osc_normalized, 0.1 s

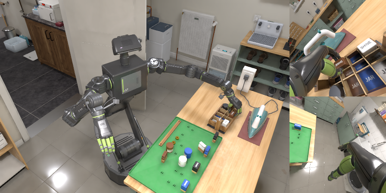R 521 -397 350, 0 0 -100, 99 -16 0, 96, tips 15 -12 123, 21 106 124, 4 106 125, -13 107 122, -28 104 102. L 590 572 73, 0 4 -100, -97 -23 -1, 29, tips 15 -24 124, 24 -68 125, 7 -68 126, -10 -43 56, -22 -41 51. Base. Camera 1223 -668 1256, -63 44 -64, 57 82 0

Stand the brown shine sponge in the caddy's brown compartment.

[0.000, 0.000, 0.000, 0.000, 0.000, 0.000, -1.00, 0.000, 0.000, 0.000, 0.000, 0.000, 0.000, 0.000, 0.000, 0.000, 0.000, 0.000, 0.000, 0.000, 0.000, 0.000, 0.000, 0.000, 0.000, 0.000, 0.000, 0.000, 0.30, 0.001, 0.016, 0.000, -0.001, -0.013, -0.001, 0.001, -0.013, 0.000, 0.000, 0.000, 0.000, 0.000, 0.000, 0.000, 0.000, 0.000, 0.000]
